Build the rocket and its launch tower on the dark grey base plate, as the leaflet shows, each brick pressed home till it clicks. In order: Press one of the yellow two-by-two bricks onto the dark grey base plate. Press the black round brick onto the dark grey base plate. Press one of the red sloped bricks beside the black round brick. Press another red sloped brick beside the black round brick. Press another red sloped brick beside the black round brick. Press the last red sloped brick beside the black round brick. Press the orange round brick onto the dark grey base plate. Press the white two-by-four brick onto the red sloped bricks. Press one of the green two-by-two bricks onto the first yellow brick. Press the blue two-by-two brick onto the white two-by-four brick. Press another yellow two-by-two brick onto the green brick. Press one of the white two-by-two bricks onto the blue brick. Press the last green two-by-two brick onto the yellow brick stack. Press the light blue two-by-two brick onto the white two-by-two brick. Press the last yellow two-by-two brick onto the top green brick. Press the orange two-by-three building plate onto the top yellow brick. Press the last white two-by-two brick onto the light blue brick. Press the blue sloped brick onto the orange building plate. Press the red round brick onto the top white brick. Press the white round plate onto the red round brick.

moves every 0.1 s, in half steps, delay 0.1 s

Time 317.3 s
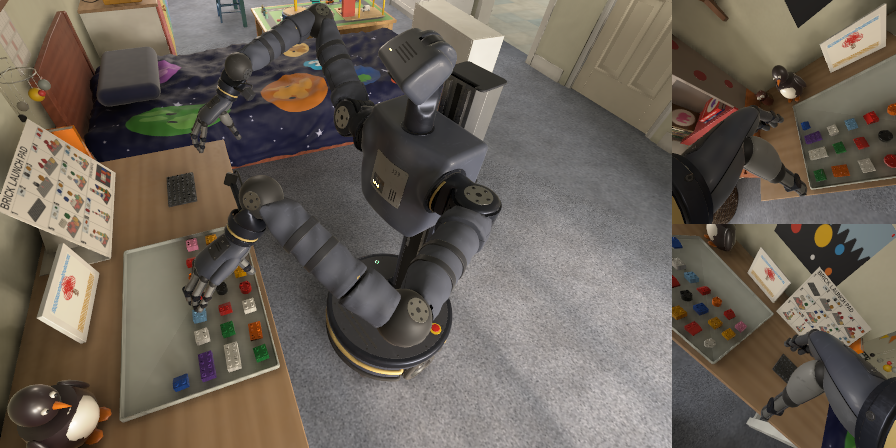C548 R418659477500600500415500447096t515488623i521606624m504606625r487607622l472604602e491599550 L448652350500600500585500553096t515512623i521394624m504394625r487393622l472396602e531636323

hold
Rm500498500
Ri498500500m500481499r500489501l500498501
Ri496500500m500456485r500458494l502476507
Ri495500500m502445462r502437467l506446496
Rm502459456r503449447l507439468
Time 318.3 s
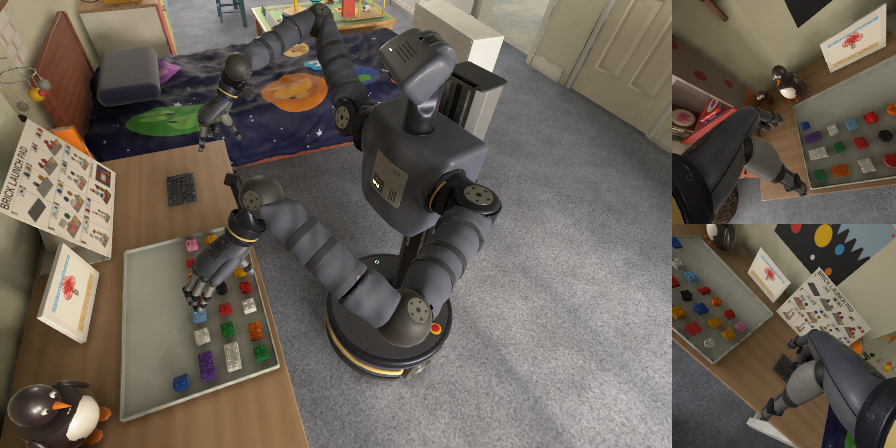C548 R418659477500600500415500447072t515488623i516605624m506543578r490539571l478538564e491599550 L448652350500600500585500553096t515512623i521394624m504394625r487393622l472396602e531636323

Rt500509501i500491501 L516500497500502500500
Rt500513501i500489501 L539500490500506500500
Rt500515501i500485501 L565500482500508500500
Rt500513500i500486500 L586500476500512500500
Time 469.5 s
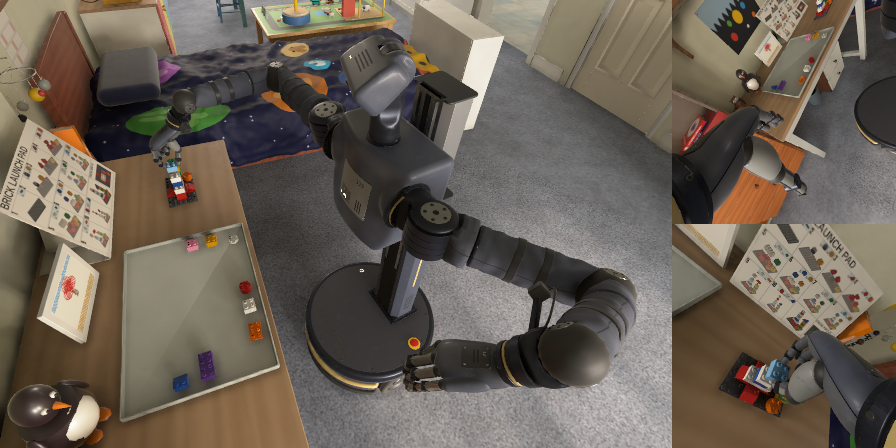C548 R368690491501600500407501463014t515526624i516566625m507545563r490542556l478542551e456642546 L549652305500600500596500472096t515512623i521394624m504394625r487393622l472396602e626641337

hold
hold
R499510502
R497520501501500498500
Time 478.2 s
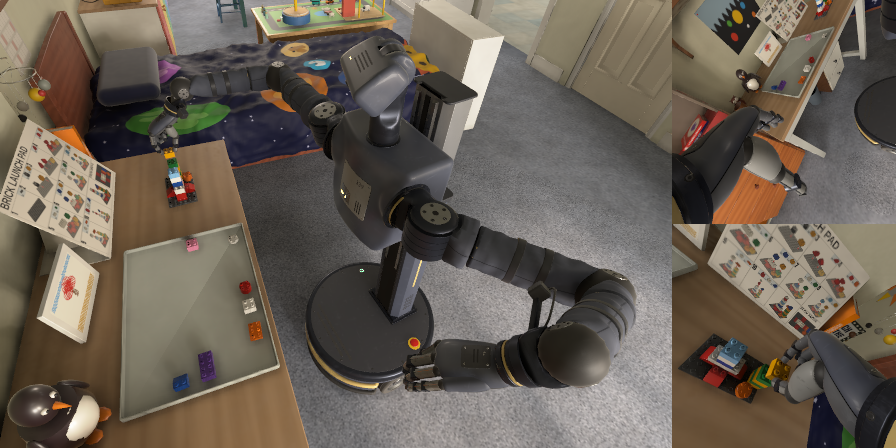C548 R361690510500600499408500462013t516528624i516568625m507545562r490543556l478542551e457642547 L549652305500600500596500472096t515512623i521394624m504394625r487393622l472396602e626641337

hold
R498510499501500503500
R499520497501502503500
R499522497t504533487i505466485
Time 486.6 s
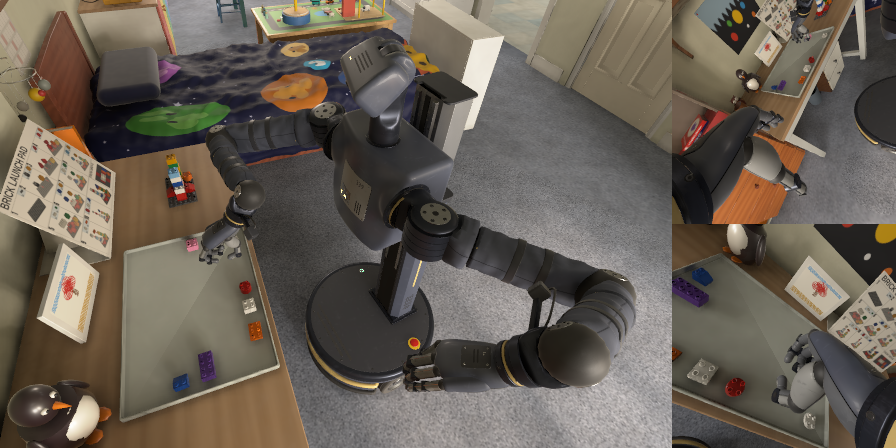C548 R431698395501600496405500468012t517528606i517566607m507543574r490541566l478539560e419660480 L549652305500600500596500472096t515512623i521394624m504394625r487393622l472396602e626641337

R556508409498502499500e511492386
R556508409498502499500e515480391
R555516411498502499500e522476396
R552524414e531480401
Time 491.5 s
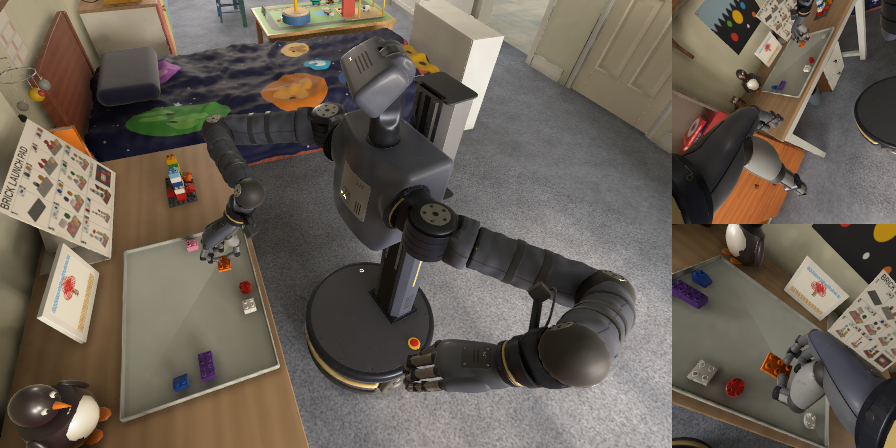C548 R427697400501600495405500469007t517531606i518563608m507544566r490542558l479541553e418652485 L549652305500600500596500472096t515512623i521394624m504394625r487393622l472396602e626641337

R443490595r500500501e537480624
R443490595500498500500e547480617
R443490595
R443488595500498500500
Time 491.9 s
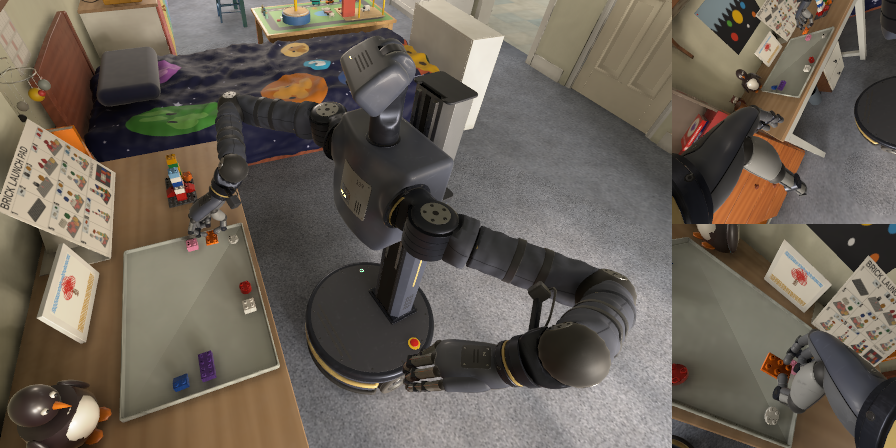C548 R415695421502600495406501467007t517531606i518563608m507544568r490542560l478541554e426648512 L549652305500600500596500472096t515512623i521394624m504394625r487393622l472396602e626641337

R443490595t501503499i501496498
R443490595500498500500m500500499r500500499l500500499
R443488595i501495497m500500498r500501498
R442488597500498500500t500504498m500500497l500500498
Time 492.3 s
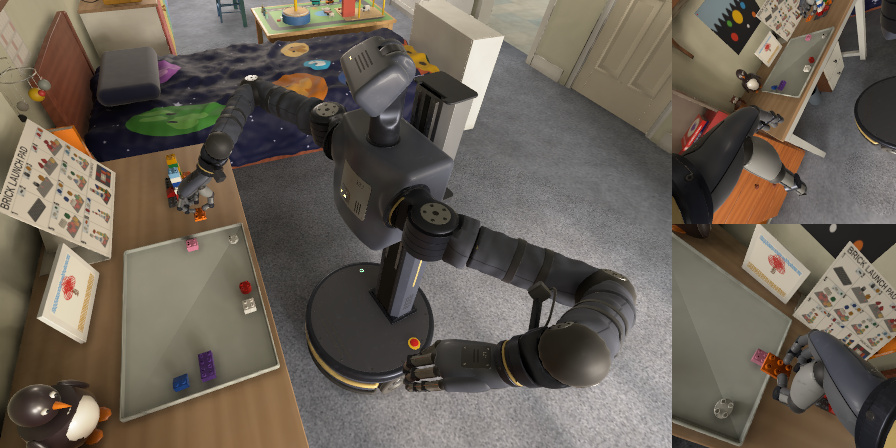C548 R402693441503600495406501466007t517531606i518563608m507544567r490542560l478541554e439646532 L549652305500600500596500472096t515512623i521394624m504394625r487393622l472396602e626641337

R443490595m500500497r500501498l500501498
R443490595r500501498
R443490595501498503500m500501498
R443490595
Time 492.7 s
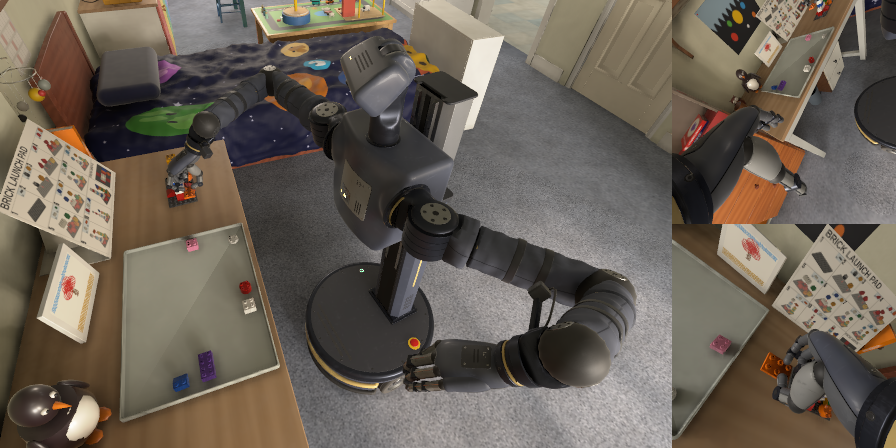C548 R390690462503600495406501465008t517531607i518562608m507544564r490543557l478542552e452643543 L549652305500600500596500472096t515512623i521394624m504394625r487393622l472396602e626641337

R443490595500498500500
R443490595
R443492595
R443496595502498501500
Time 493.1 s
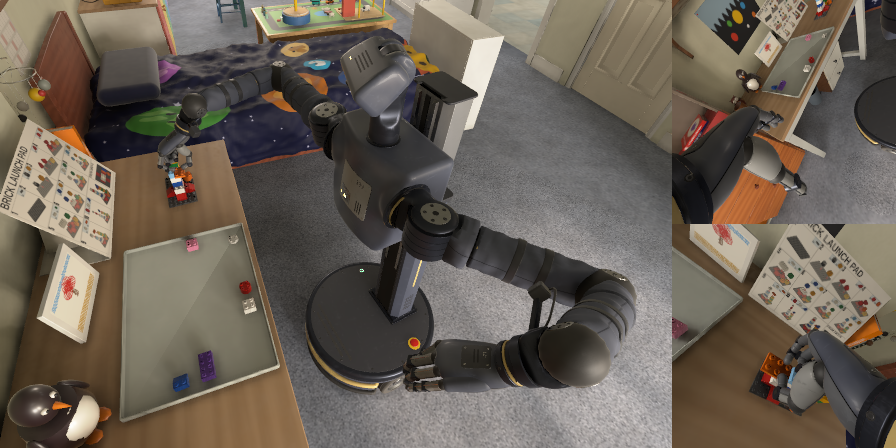C548 R377688482503600495407500463008t517531607i518562608m507545563r490543557l478542551e459642548 L549652305500600500596500472096t515512623i521394624m504394625r487393622l472396602e626641337

R443498595
R446500592
R456504574
R471512549500498500500
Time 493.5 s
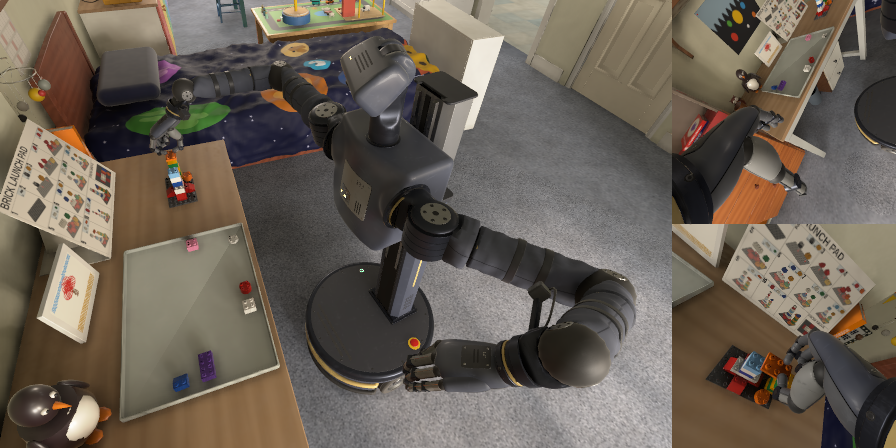C548 R365688503503600495407501462008t517531607i518562608m507545563r490543557l478542551e458642547 L549652305500600500596500472096t515512623i521394624m504394625r487393622l472396602e626641337

R483514526
R494508511
R499502502i501496498
Rt500502499i500497499m500499501r500499500
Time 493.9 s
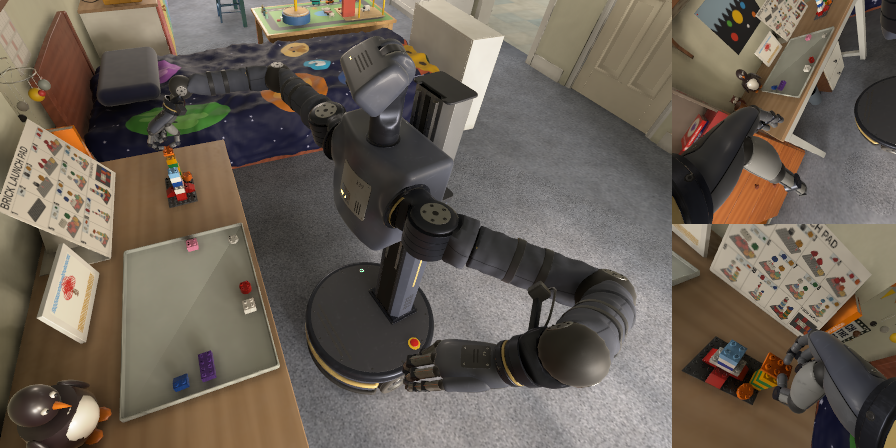C548 R360690510503600495408501461008t517531607i518562608m507545563r490543557l478542551e457642546 L549652305500600500596500472096t515512623i521394624m504394625r487393622l472396602e626641337

Rm500499503r500499502l501499502
R498506499m500499504r500499503
R496516499499498497500l501499502
R496524499497498497500
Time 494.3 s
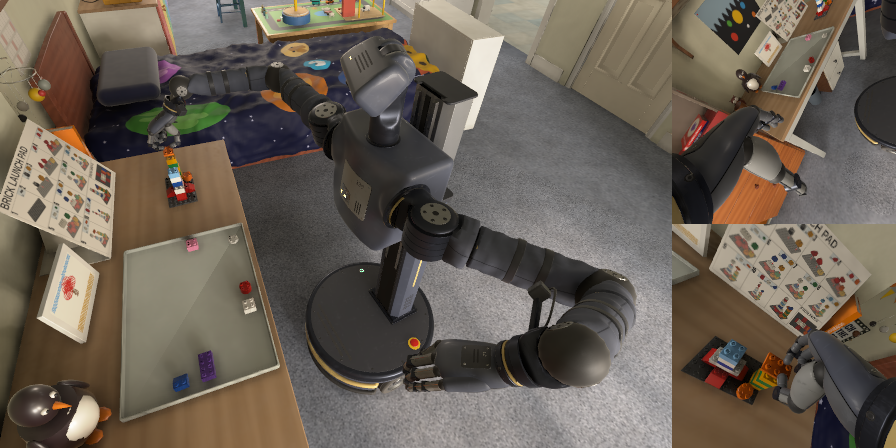C548 R360690510503600495408501462008t517531607i518562608m507544565r490542558l479541553e456642546 L549652305500600500596500472096t515512623i521394624m504394625r487393622l472396602e626641337

R498524499
R500520500
R500514500
R500512500
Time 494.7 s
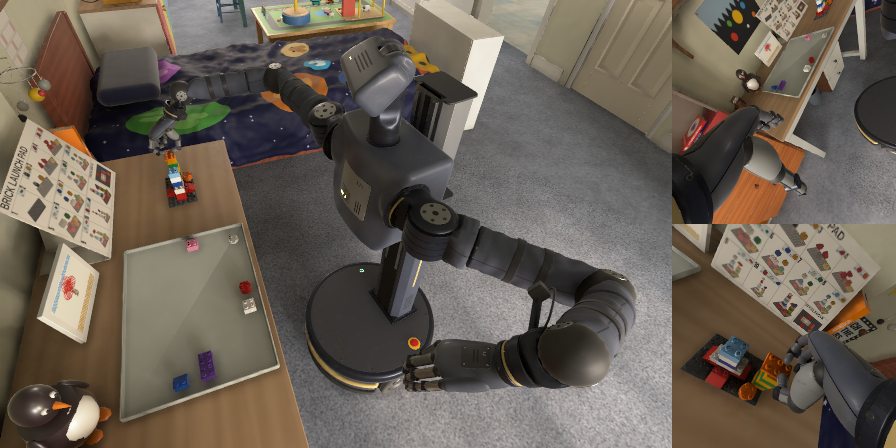C548 R360695510504600494408501461007t517531607i518562608m507544567r490542560l479540554e455643546 L549652305500600500596500472096t515512623i521394624m504394625r487393622l472396602e626641337

R500514500
R502520501
R500526500
R500528500t500503499
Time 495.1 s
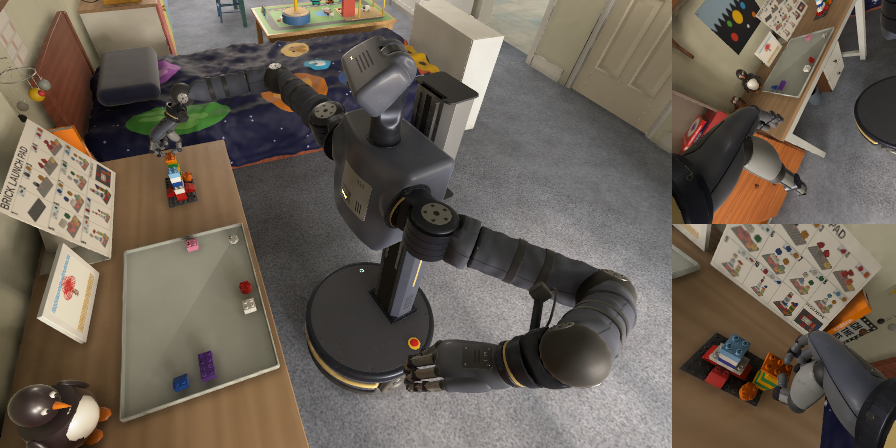C548 R360697510503600493408500461008t517531606i518563608m507544567r490542560l479540554e455643546 L550652305500600500596501472096t515512623i521394624m504394625r487393622l472396602e626641337

Ri501496499r500500499
Ri501495499m500500499l500500499
Rt501504499m500501498r499500498l500501498
Rm500500497r499501498
R500518500501498496500t500502500i500497500m500500499r500500499l500500499
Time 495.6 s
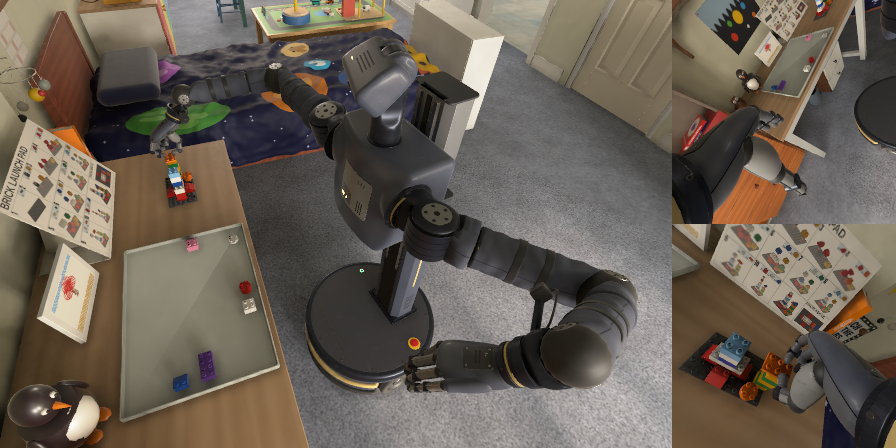C548 R360697510503600493408500461008t517531605i518563607m507544566r490542558l479541553e455643546 L550652305499600500596501472096t515512623i521394624m504394625r487393622l472396602e626641337

R500512500t499500500i500499500m500499502r501500501l500499501
R500506500t500498500i500502500
R500502500t500497500i500503500
Rt500497500i500504500
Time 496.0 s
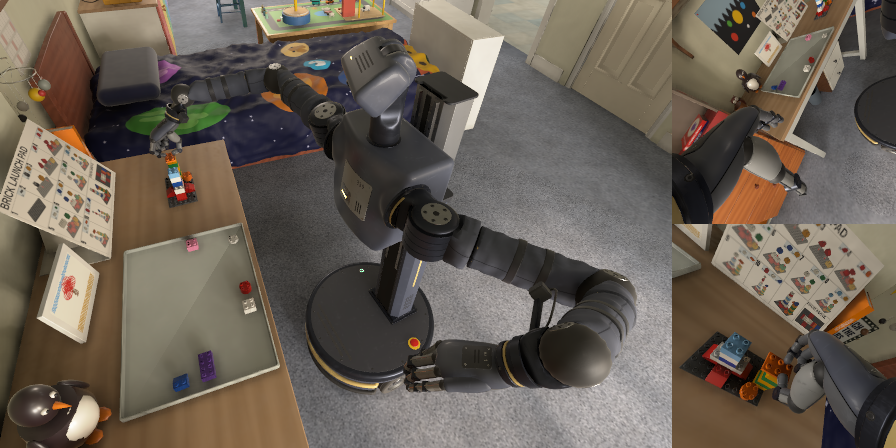C548 R360697510504600493408501460008t517531605i518563606m507544566r491542558l478540553e455643546 L549652305500600500596500472096t515512623i521394624m504394625r487393622l472396602e626641337

R500500500
hold
R500498500i499501501
R500486500
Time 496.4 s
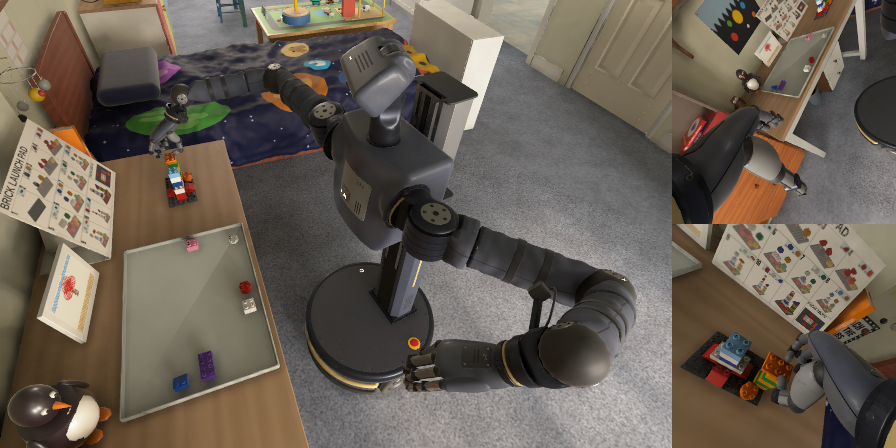C548 R360697510504600494408502460012t517528605i518567606m507544567r491542559l478540553e455643545 L549652305500600500596500472096t515512623i521394624m504394625r487393622l472396602e626641337

R500468500
R500458500t500499500m500500503r500499503l500500502
R500460500m500500505r499499505l500500503
R500472500t500499501m500500505r499499505l500500503
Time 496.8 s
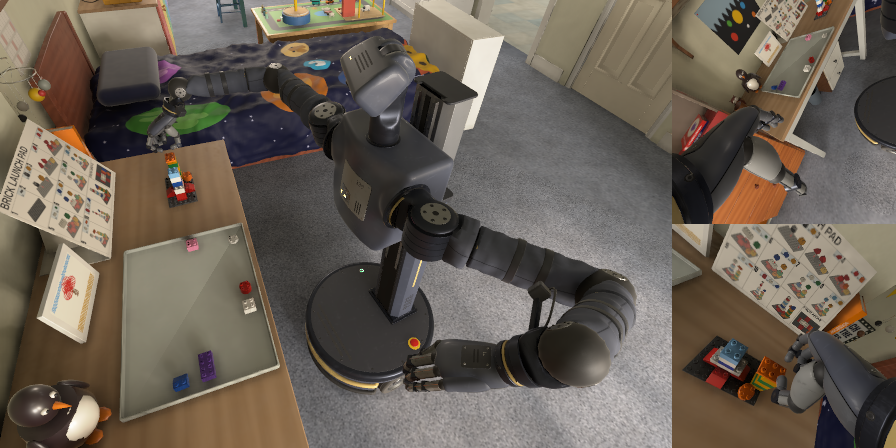C548 R360691510504600494408501460013t517527605i517567607m507544568r491542560l478540554e455643546 L549652305500600500596500472096t515512623i521394624m504394625r487393622l472396602e626641337

Rm500500504r500498503l500500503
R500498500r500500502
Rm500500502r500500502
Rl501500501
Rt500499501i500502502
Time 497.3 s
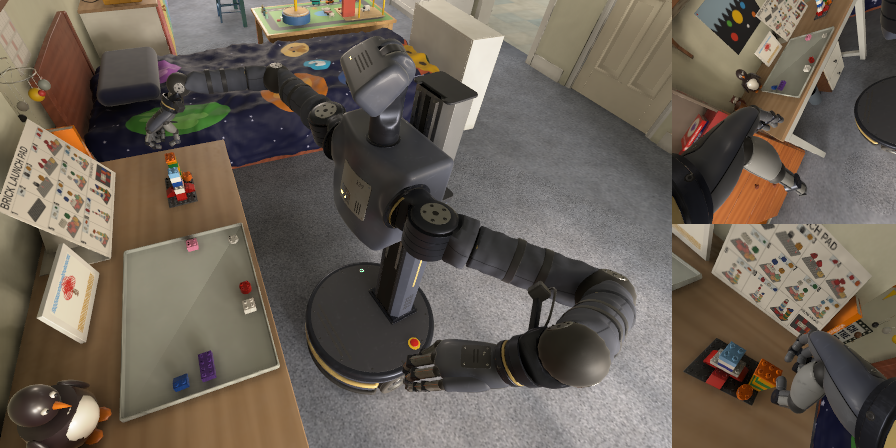C548 R360688510504600494408502460014t517527606i517567607m507543574r490541565l478540558e455642546 L549652305500600500596500472096t515512623i521394624m504394625r487393622l472396602e626641337

Rt500494509i498509511
Rt500482516i497523517
Rt499470516i498530514l500499501
Rt500471508i500524505
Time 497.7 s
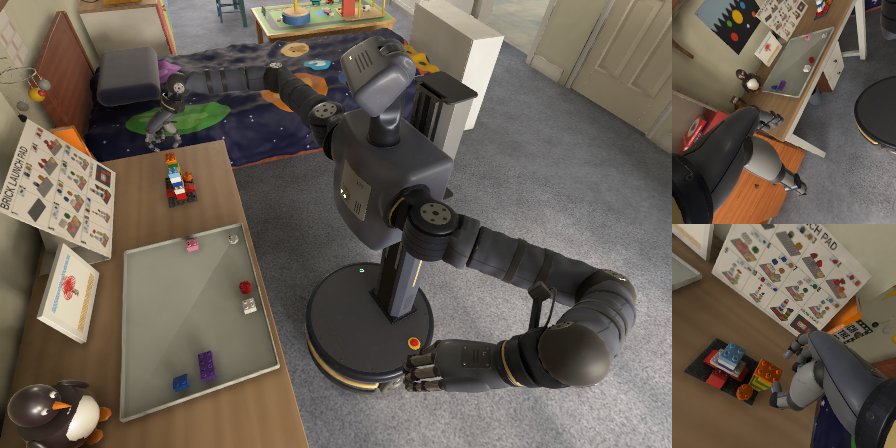C548 R360688510504600494408502460034t518515619i514585623m507543574r490541566l479540558e455642546 L549652305500600500596500472096t515512623i521394624m504394625r487393622l472396602e626641337

Rt498479500i501512499
Ri501505498
hold
Ri500506498
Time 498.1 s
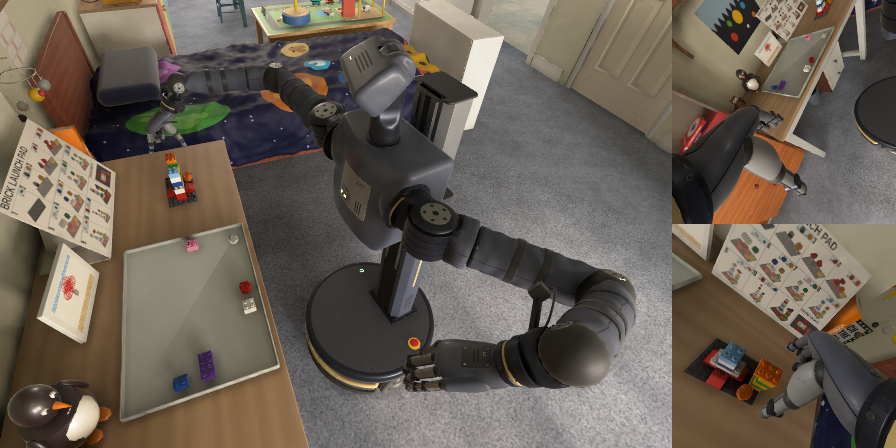C548 R360688510504600494408502460068t516489623i515600625m507543574r490541566l479539559e455642546 L549652305500600500596500472096t515512623i521394624m504394625r487393622l472396602e626641337

hold
R505500491t500512501i500494500
R518500472t500518502i500488501
R534500448t500516501i500488500
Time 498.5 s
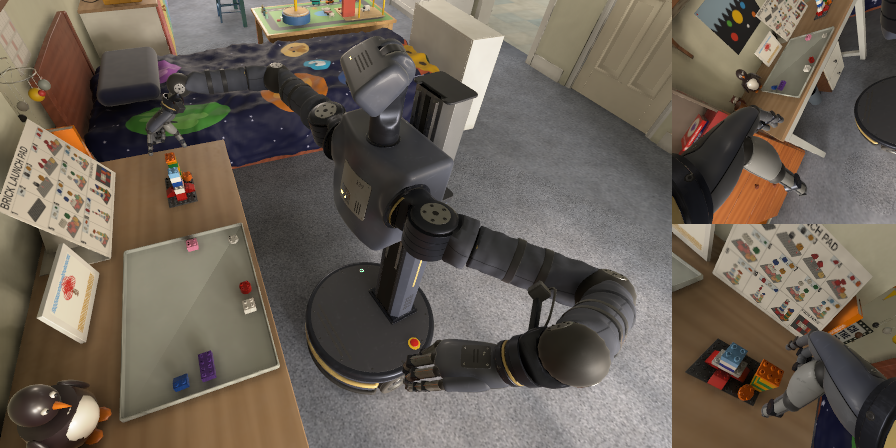C548 R361688508505600494408502460061t515495624i515598626m507543574r490541566l479539559e456642546 L549652305500600500596500472096t515512623i521394624m504394625r487393622l472396602e626641337

R548500427t500514500i500490499
R555500413502502501500t500512500i500489500
R556500407t500503500i500497500
R558502408t500513499i500487499m500500498r500500498l500500499
